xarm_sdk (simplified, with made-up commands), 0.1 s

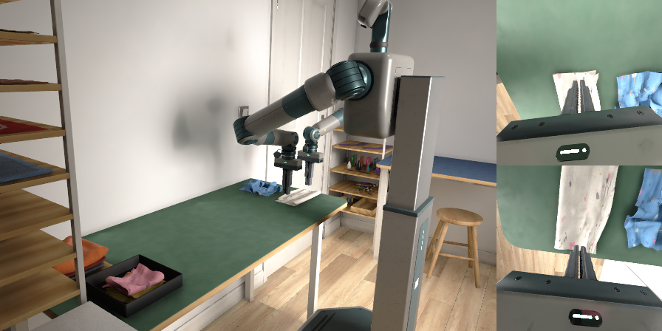R 454 -278 835, 0 1 -100, 100 2 0, 5. L 460 -70 835, 1 0 -100, 100 1 1, 6. Base. Camera -464 1469 1396, 58 -78 -24, -80 -61 2
right.set_servo_cartesian([454.3, -278.1, 834.6, 179.7, -0.3, 90.9])
right.set_gripper_position(32)
left.set_servo_cartesian([460.1, -70.1, 834.7, 179.5, 0.2, 90.6])
left.set_gripper_position(40)
base.move(0.0, 0.0, 0.0)

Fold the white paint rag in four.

right.set_servo_cartesian([452.6, -278.0, 834.5, 179.3, -0.4, 90.9])
right.set_gripper_position(49)
left.set_servo_cartesian([458.2, -70.6, 834.8, 179.1, -0.1, 90.6])
left.set_gripper_position(66)
base.move(0.0, 0.2, 0.0)
